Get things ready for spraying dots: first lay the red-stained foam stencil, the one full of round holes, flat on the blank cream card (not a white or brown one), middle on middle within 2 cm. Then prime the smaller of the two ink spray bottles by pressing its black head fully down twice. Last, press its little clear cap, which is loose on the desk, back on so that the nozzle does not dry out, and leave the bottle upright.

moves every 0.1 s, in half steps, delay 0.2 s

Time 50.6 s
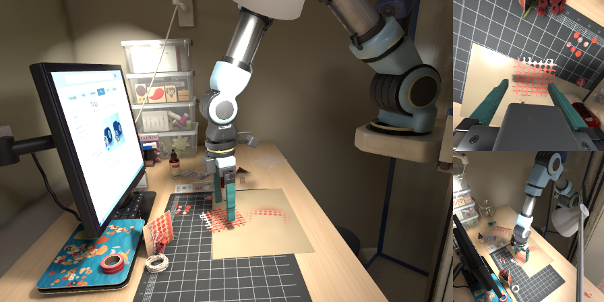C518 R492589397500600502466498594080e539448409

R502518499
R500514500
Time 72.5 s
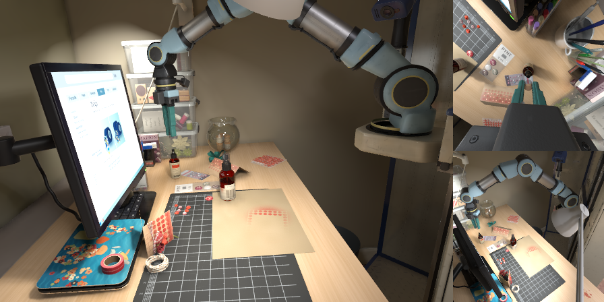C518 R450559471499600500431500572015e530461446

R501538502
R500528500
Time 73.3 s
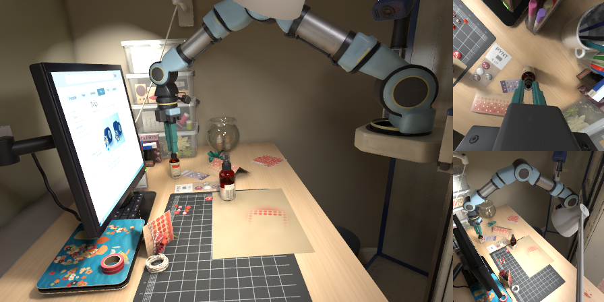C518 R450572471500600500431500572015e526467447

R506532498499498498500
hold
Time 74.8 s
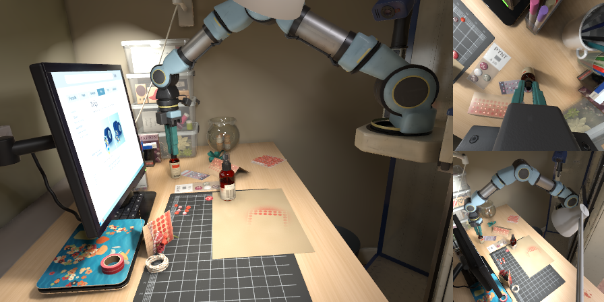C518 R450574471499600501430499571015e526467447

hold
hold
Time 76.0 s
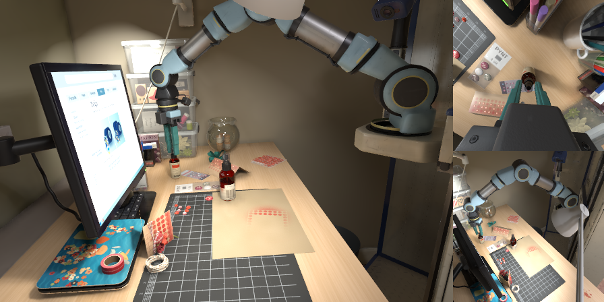C518 R450573471500600500430500571026e526467447

R503472501
hold
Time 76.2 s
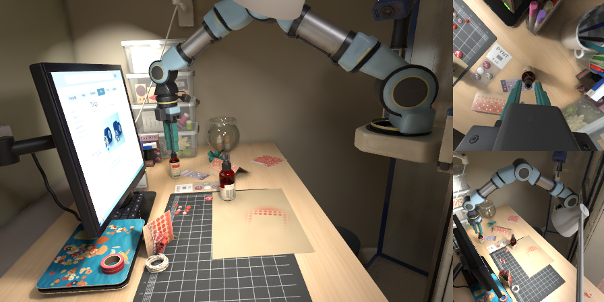C518 R450571471500600500430500571026e526466447

hold
R500500500
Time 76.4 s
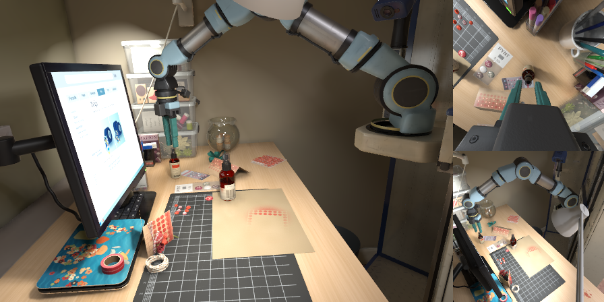C518 R450566471500600500430500571026e527464447

hold
hold
R500498500500500500474
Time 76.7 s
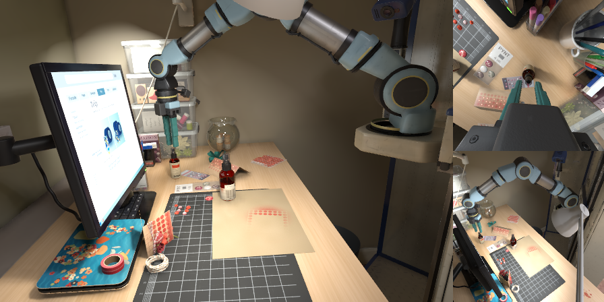C518 R450567471500600500430500571026e527464447

hold
hold
hold
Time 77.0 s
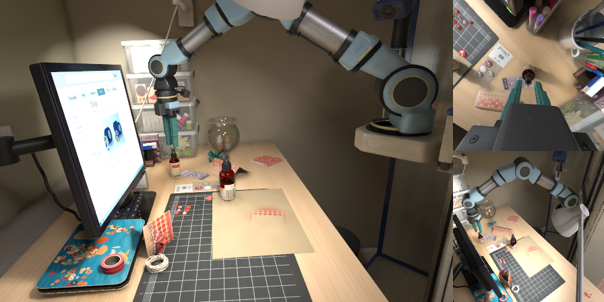C518 R450567471500600500430500571023e527464447

hold
hold
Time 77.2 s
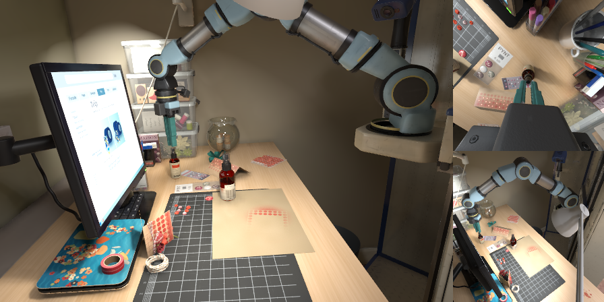C518 R450567471500600500430500571005e527465447

hold
hold
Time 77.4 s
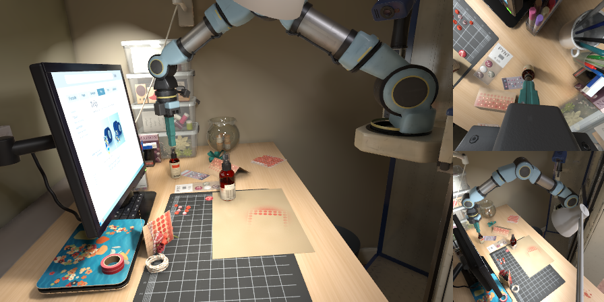C518 R450567471500600500430500571000e527465447

R502508499
R504518499
R504526499
R504530499
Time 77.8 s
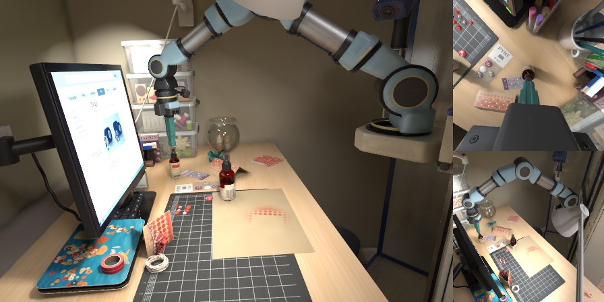C518 R450567471500600500430500571000e527465447

R506540498
R508548497
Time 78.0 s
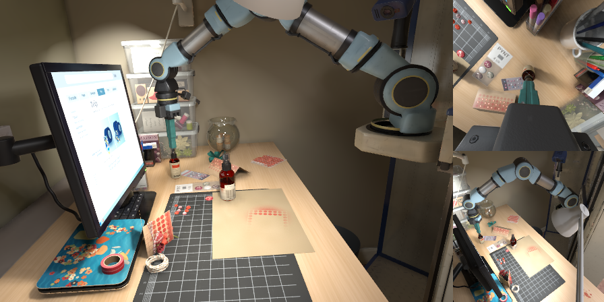C518 R450568471500600500430500571000e527465447

R508548497
hold
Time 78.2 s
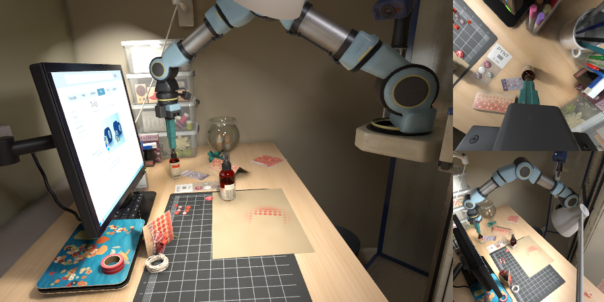C518 R450568471499600501430499571000e527465447

hold
R506532498
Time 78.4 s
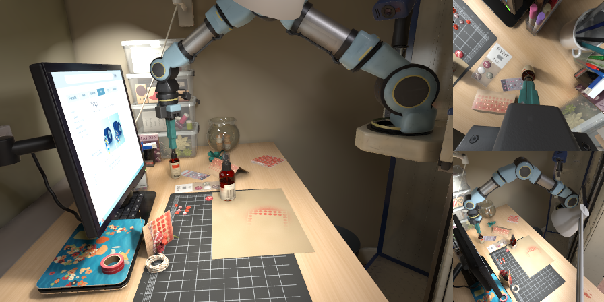C518 R450569471498600501430498571000e527465447

R504516499
R503502501
R500492500
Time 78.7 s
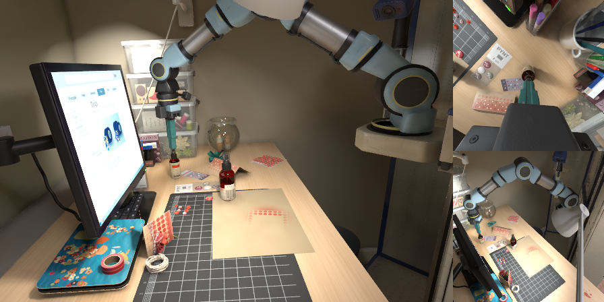C518 R450569471499600501430498571000e527465447

R500490500
hold
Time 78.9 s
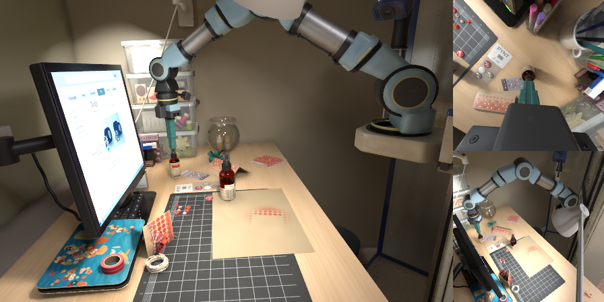C518 R450569471500600500430500571000e527465447

hold
hold
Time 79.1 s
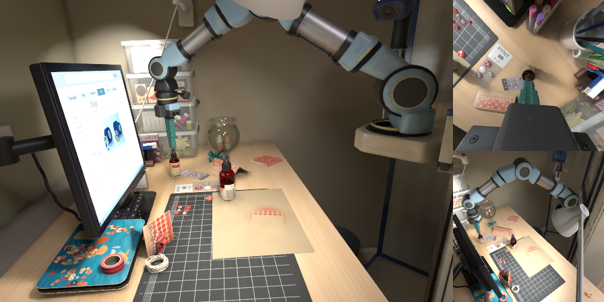C518 R450568471500600500430500571000e527465447

R500498500500500500526
hold
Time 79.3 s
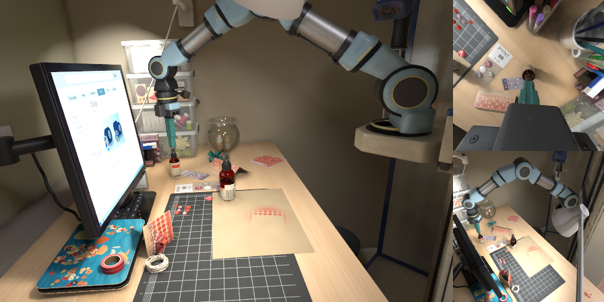C518 R450568471500600500430500571000e527465447

hold
hold
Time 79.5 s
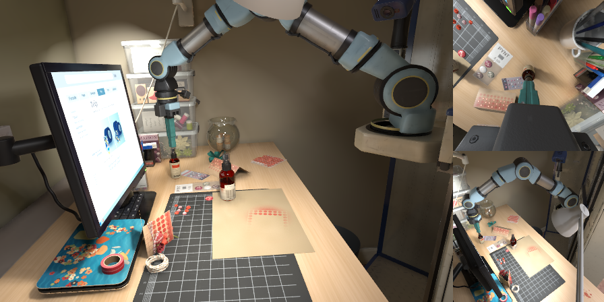C518 R450567471500600500430500571000e527465447

hold
hold
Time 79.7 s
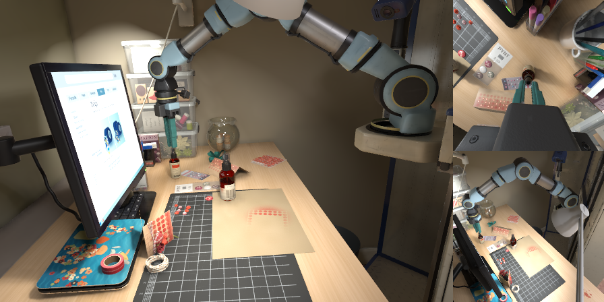C518 R450567471500600500430500571017e527465447

hold
hold
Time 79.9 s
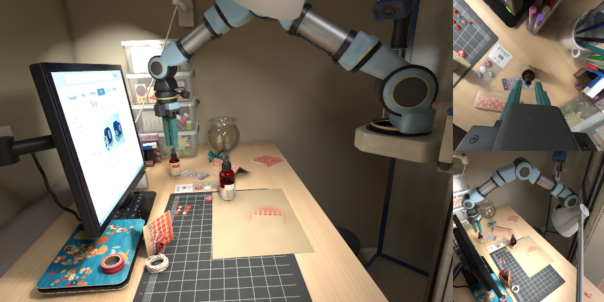C518 R450567471500600500430500571026e527465447

hold
R503502501
R503504501
R502512499
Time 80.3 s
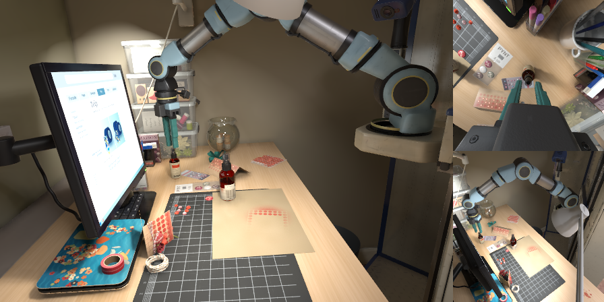C518 R450567471500600500430500571026e527465447

R500516500
R500518500
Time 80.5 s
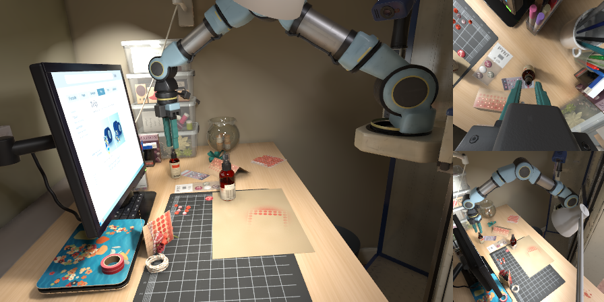C518 R450568471500600500430500571026e527465447

R500512500
R502506499
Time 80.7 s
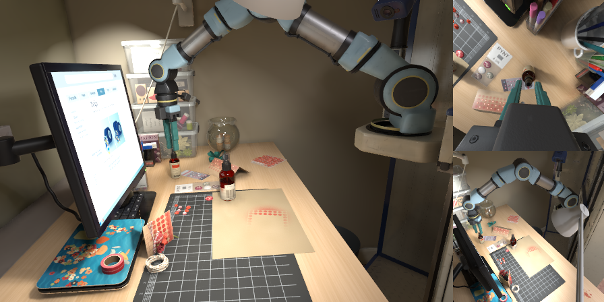C518 R450570471500600500430500571026e526466447

hold
hold
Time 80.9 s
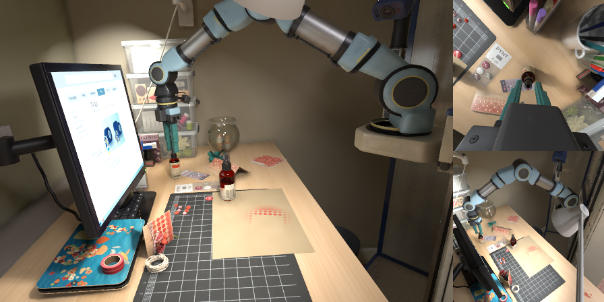C518 R450572471500600500430500571026e526467447

R500498500500500500474
hold
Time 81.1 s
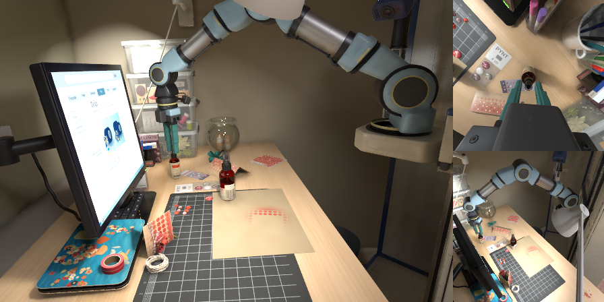C518 R450572471500600500430500571026e526467447

hold
R503498501
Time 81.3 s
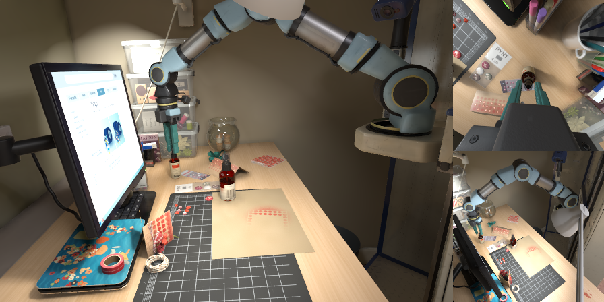C518 R450572471500600500430500571020e526467447

hold
hold
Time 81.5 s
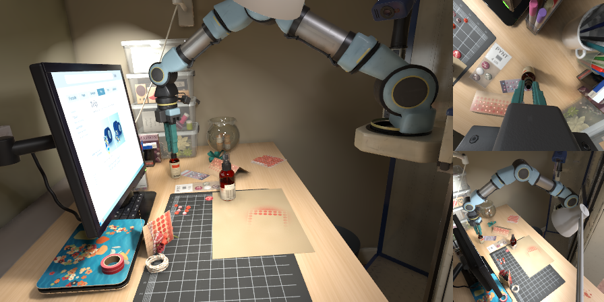C518 R450572471500600500430500571015e526467447

hold
R500494500
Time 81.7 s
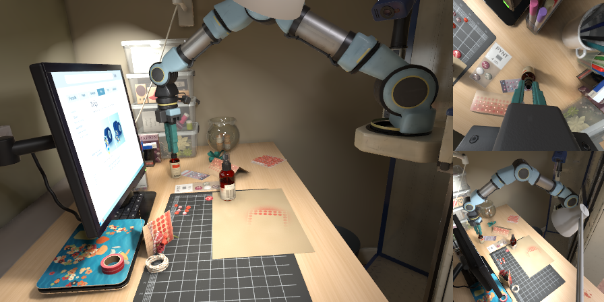C518 R450572471500600500430500571015e526467447

R500492500
R502492499
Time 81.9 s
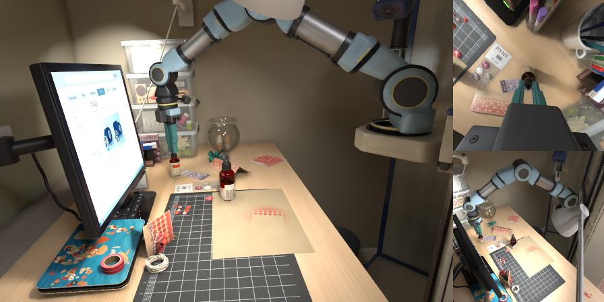C518 R450572471500600500430500571015e526467447

hold
hold
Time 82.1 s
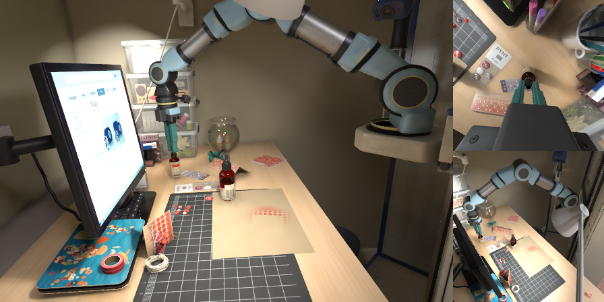C518 R450571471500600500430500571015e526467447

hold
R500502500
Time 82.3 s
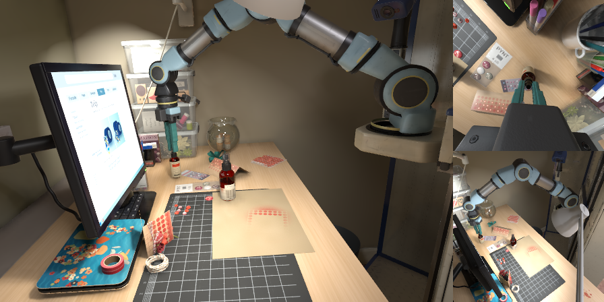C518 R450571471500600500430500571015e526466447

R500506500
hold
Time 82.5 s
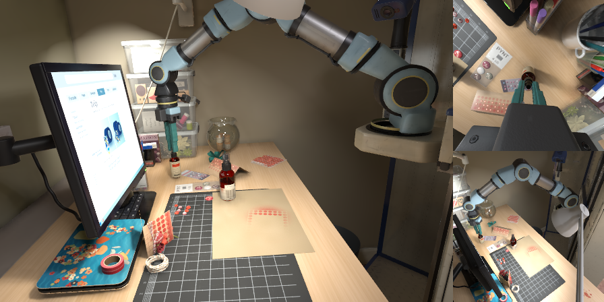C518 R450571471500600500430500571015e526466447

hold
R503500501500500500521
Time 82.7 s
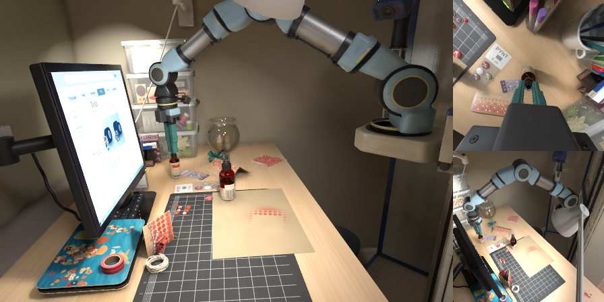C518 R450572471500600500430500571015e526467447

hold
hold
